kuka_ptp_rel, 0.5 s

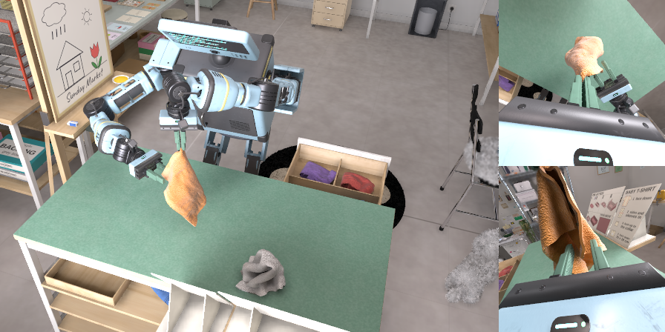R joints 90 42 -68 99 -45 18 116, 592 -32 1008, 36 93 -4, 93 -36 -1, 31. L joints 142 1 -88 49 106 -107 70, 581 25 1143, 0 1 -100, 34 -94 -1, 3. Torso joints 386. Base. Camera 1663 538 2019, -75 -20 -63, -28 96 4

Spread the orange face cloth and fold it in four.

R: PTP_REL {A1 0.03, A2 -0.05, A3 -0.01, A4 -0.06, A5 0.00, A6 -0.01, A7 -0.01}
R: GRIP(0.2)
L: GRIP(0.0)
